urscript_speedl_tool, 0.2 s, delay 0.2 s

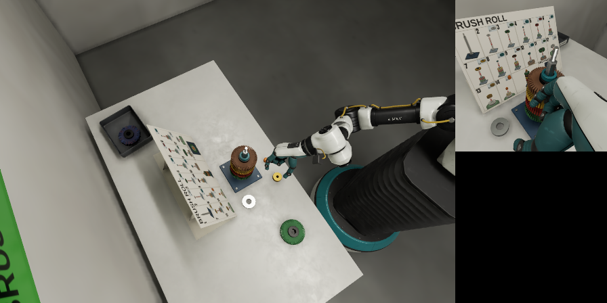R 199 921 289, -21 86 -46, -91 0 42, 35, tips 15 12 125, 15 81 126, 6 43 74, -10 40 66, -21 39 60. Base. Camera 1145, 2 93 37, 100 -2 0

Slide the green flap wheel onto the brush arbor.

speedl(in_tool([0.098, -0.141, 0.154, 0.36, -0.01, -0.62]), a=5)
rq_move(161)
set_thumb([0.000, 0.000, 0.000])
set_index([0.000, 0.000, 0.000])
set_middle([0.000, 0.000, 0.000])
set_ring([0.000, 0.000, 0.000])
set_little([0.000, 0.000, 0.000])
set_base([0.000, 0.000, 0.00])
